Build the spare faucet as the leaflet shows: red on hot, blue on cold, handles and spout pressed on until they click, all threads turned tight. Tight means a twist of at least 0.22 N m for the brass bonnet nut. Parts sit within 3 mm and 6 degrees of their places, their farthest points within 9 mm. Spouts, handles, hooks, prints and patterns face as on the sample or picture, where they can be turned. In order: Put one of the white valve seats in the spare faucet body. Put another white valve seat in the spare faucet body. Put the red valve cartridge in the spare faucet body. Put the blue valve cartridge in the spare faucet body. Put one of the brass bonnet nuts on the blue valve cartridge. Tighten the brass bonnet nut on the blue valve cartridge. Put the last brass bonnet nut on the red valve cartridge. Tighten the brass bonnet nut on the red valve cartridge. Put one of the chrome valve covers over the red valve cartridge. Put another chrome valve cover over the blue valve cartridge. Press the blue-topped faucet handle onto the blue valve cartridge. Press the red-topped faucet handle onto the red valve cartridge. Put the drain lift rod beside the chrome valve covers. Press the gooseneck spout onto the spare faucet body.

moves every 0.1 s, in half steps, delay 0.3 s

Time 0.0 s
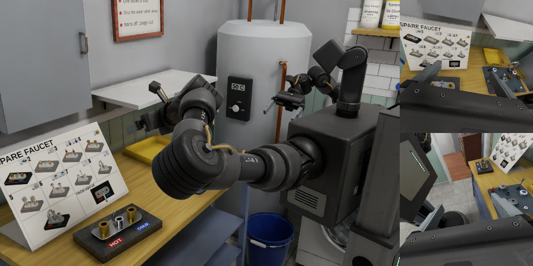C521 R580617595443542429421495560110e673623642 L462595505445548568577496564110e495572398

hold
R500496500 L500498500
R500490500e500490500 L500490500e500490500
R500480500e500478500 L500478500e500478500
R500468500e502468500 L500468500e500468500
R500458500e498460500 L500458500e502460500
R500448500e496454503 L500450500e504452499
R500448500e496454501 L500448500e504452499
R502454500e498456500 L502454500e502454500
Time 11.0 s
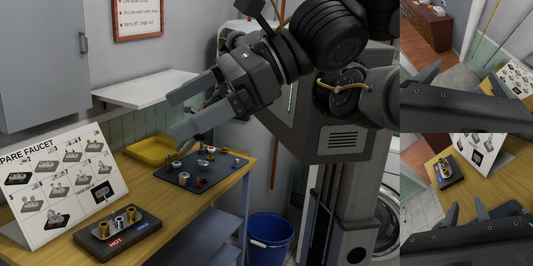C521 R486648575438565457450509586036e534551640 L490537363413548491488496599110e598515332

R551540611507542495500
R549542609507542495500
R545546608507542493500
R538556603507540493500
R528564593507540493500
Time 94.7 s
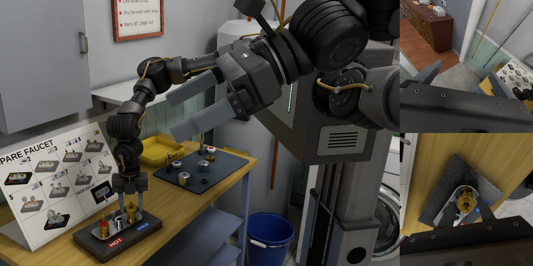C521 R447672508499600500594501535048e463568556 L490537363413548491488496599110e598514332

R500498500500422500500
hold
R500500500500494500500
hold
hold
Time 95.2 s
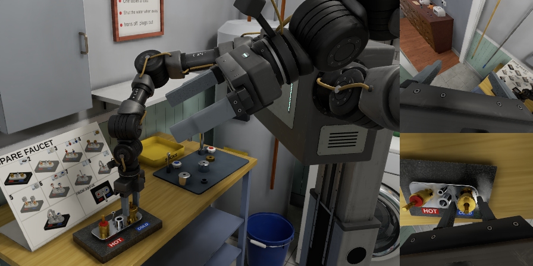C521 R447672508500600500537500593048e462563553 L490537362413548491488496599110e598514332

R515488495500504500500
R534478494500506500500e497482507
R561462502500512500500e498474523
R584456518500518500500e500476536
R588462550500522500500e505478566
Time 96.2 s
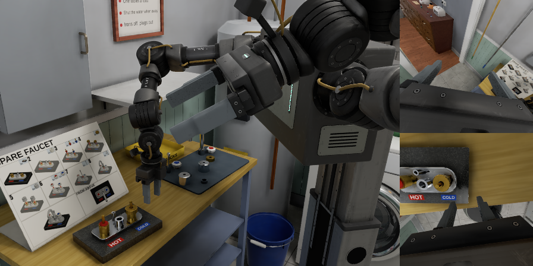C521 R465663516499600500548500588048e462558565 L490538362413548491488496599110e598514332

R550508613500518500500e564514623
R548508614500518500500e574510621
R548508616500518500500e583504616
R548508614500518500500e594504612
R548510614500518500500e608504611
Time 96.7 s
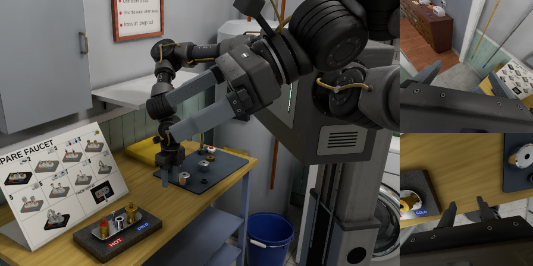C521 R478665544499600500561501579048e473560594 L490537363413548491488496599110e598515332

R548508616502518500500e613498600
R548508616502518500500e613486588
R548508616500518500500
R548508614500518500500
R550508613500518500500
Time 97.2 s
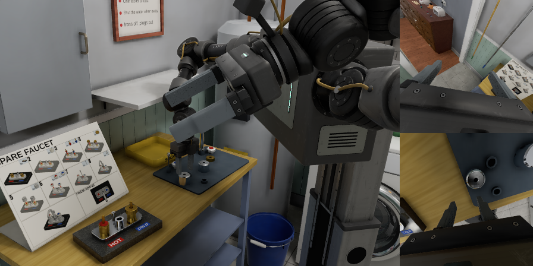C521 R490667572499600500573500569048e497561621 L490537363413548491488496599110e598514332

R548510614500518500500
R548514614500518500500
R548518614500518500500
R547522610500516500500
R545526608500516500500
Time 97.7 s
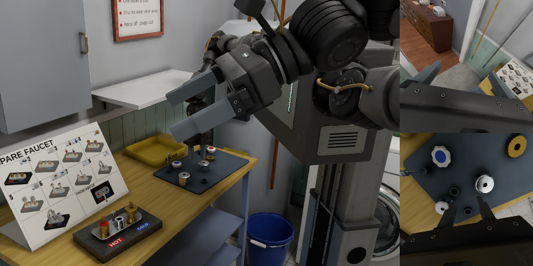C521 R502669600500600500582500557048e525555637 L490537363413548491488496599110e598515332

R542530604500516500500
R534526581500514500500
R524520557502510502500
R511510527
hold
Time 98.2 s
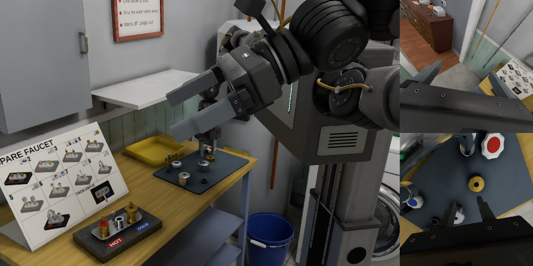C521 R513675627500600500590500544048e540551641 L490537363413548491488496599110e598514332

R500498500500500500500
hold
R500500500
hold
hold
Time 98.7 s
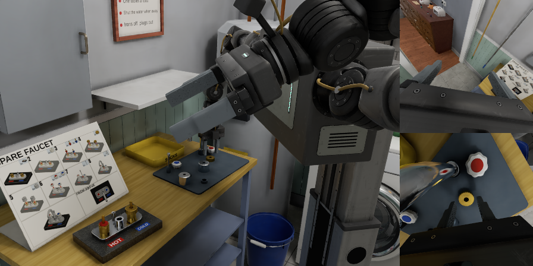C521 R516678634499600501591500540048e541550641 L490537363413548491488496599110e598514332

hold
R500514500500500500510
R500528500
R500538500
R498536498
R500524498
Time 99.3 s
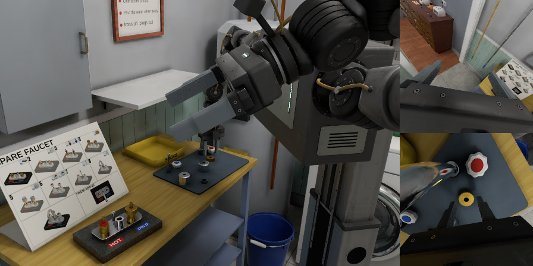C521 R516678634499600500592500540048e540551641 L490537363413548491488496599110e598514332

hold
hold
hold
hold
hold
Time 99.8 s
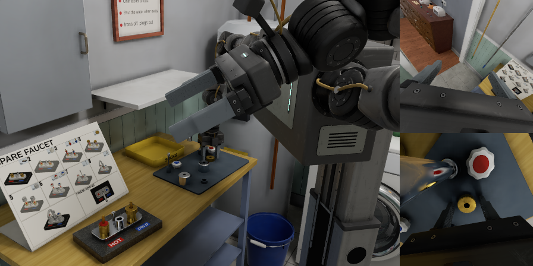C521 R516685634499600500592500540058e534555639 L490537363413548491488496599110e598514332

R500500502500500498460
R500500500500500498460
R500500500500500500460
R500500500500500500460
R500500500500500500461
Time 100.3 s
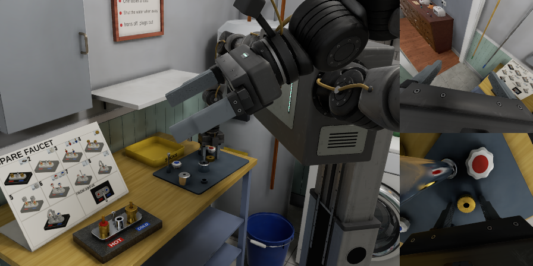C521 R516685634500600500592500540058e534555639 L490537363413548491488496599110e598514332

hold
hold
hold
R500480500
R501460496
R499440482500490500500
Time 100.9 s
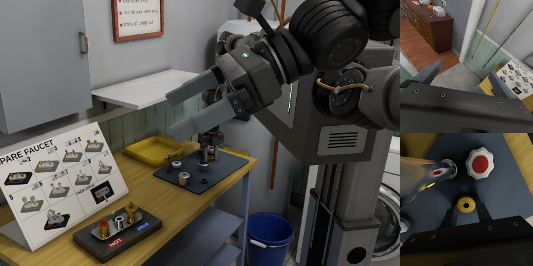C521 R516685634500600500592500540039e533555639 L490537363413548491488496599110e598514332

R492436463498480500500
R473440438500470500500
R454450419500462500500
R439462407500458500500
R435472404500458498500
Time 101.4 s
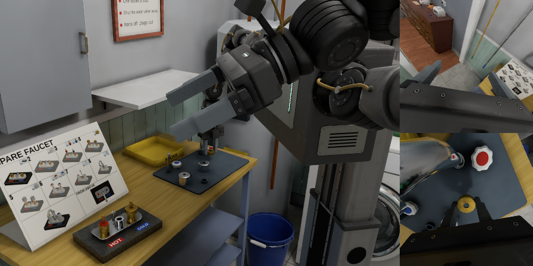C521 R514672628500600500586500551039e543549641 L490537363413548491488496599110e598514332

R434478402500460500500
R434480402500460500500
R439484403500458500500
R439488403500458500500
R441492405500458500500
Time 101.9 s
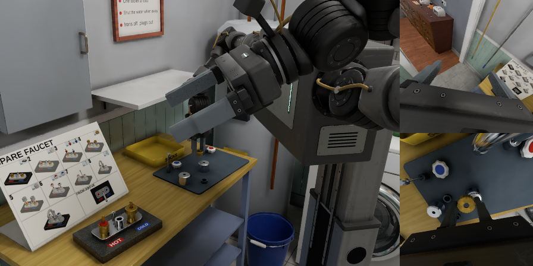C521 R500665607500600500566500575039e533552639 L490537363413548491488496599110e598514332

R441492403498460500500
R440492401498460500500
R443492402500458500500
R442490400500458500500
R442490400500458500500
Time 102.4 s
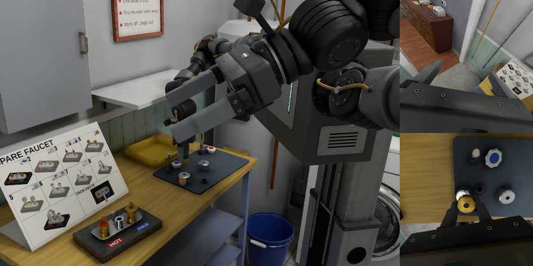C521 R484663580499600499533501595039e507560628 L490537363413548491488496599110e598514332

R443492402500460500500e408498414
R443490402500460500500
R443490404500460500500
R443490402500458500500
R443490402500458500500
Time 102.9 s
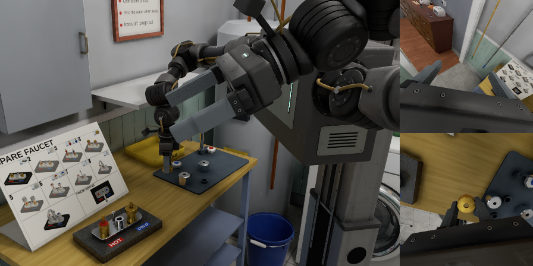C521 R471661558500600499501501600039e488563613 L490537363413548491488496599110e598514332

R443490402500458502500
R442490400500458502500
R442492400500458500500
R443490402500460500500e462488399
R443490404498460500500e468486398
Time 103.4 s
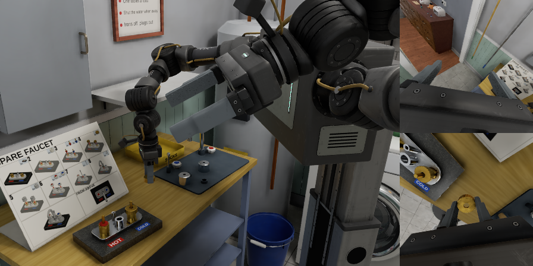C521 R457658534500600500466500594039e471563590 L490537363413548491488496599110e598514332

R443492404498460502500e474486395
R443494402498458502500
R443498404500458502500
R446500410500462500500
R457500426500470500500
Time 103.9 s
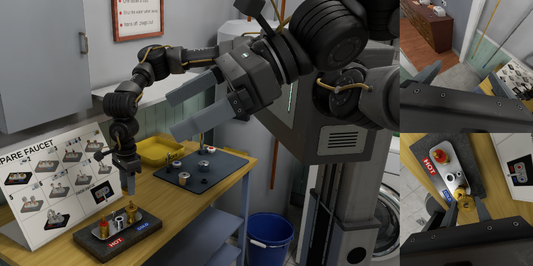C521 R442656510500600499435501576039e462560564 L490537363413548491488496599110e598514332

R471500450500480502500
R486500476500490502500
hold
hold
hold
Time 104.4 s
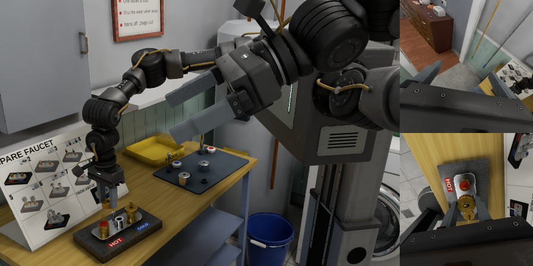C521 R432657492500600500418500557039e461560540 L490538362413548491488496599110e598514332

hold
hold
hold
hold
hold
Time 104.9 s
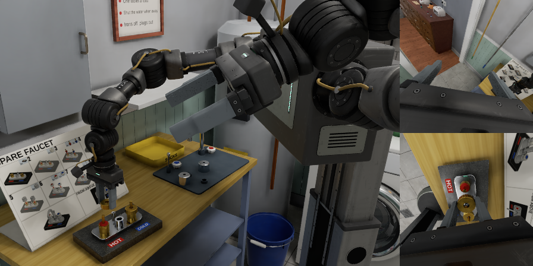C521 R432657492500600500418500557039e461560538 L490537363413548491488496599110e598514332

hold
R492502491
R486506480500498500500
R486514476
R489520482
R494522491
R498522498
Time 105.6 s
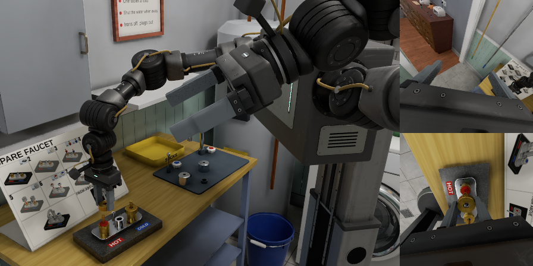C521 R430657490500600500417500556039e461560535 L490537363413548491488496599110e598514332

R500520502
R500520502
R500520500
R500522500
R500522500
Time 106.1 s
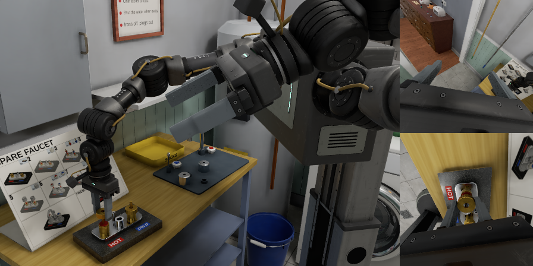C521 R429663488500600500417500556039e463564530 L490537363413548491488496599110e598514332

R500522500
R500522500
R500520500
R500516500
R500512500
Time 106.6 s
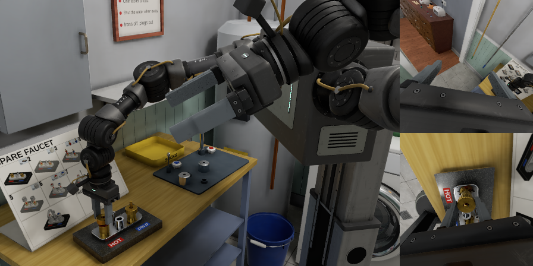C521 R429668488500600500417500556039e464568528 L490537363413548491488496599110e598514332

R500508500
hold
hold
hold
R500504500498546500500
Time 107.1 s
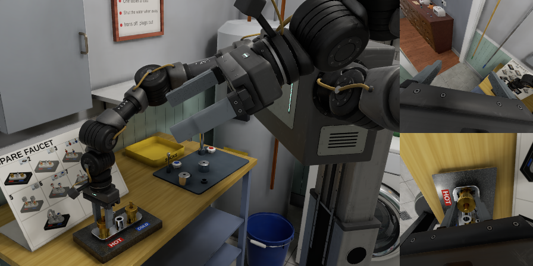C521 R429671488500600500417500556039e465570527 L490537363413548491488496599110e598514332

R500504500498592500500
R500504500500620500500
R500504500500624500500
R500504500500624500500
R500504500500624500500
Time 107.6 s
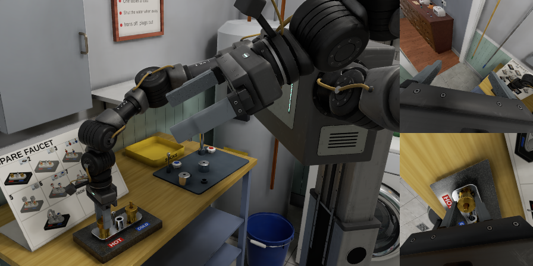C521 R429671488499600500444500583039e465572528 L490537363413548491488496599110e598514332

R500504500500624500500
R500504500500624500500
R500504500498624500500
R500504500498624500500
R500504500500624500500
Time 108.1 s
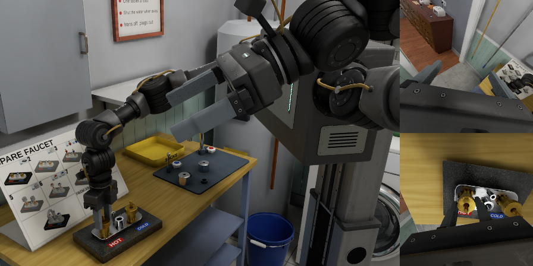C521 R429671488499600500553500585039e467579528 L490537363413548491488496599110e598514332

R500504498500624500500
R500504498498626500500
R500504498498624500500
R500504498498624500500
R500504498500624500500
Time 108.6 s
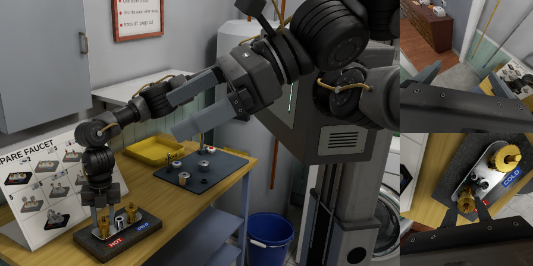C521 R429671488500600501600500508039e469582528 L490537363413548491488496599110e598514332

R500504498500624500500
R500504498498624500500
R500504498498624500500
R500504500500616500500
R498504500500580500500
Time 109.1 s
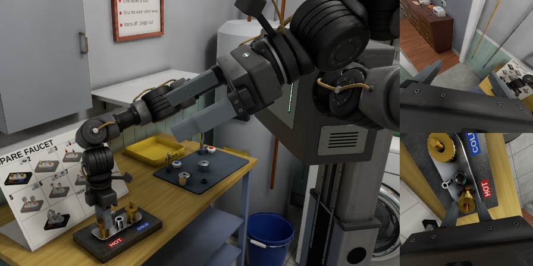C521 R429671488500600501557500418039e470586528 L490537363413548491488496599110e598514332

hold
hold
hold
R498504500500502500510
R498504500500502500508
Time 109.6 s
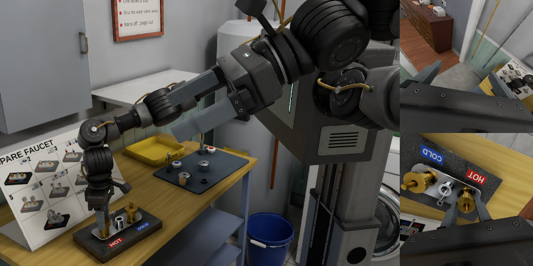C521 R429671488500600500495500400039e472588528 L490537363413548491488496599110e598514332

hold
hold
R500500500500492500500
R502498500500456500500
R502498500500416500500
R500498500500390500500
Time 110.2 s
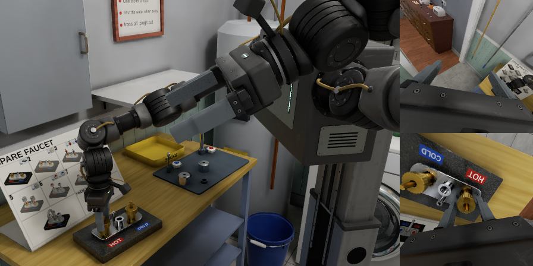C521 R429672488501600500494500400047e472588528 L490538363413548491488496599110e598514332

R498500500500386500500
R498498500500386500500e492482503
R500500500500384500500
R500498502500384500500
R500498500500384500500
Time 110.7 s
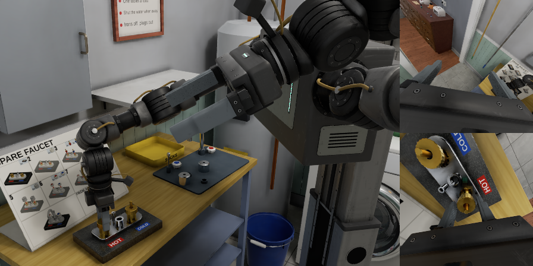C521 R429672488500600501557500418047e471586527 L490537363413548491488496599110e598514332

R500498500500386500500
R500500500500386500500
R500500502500386500500
R500500500500384500500
R500498500500386500500
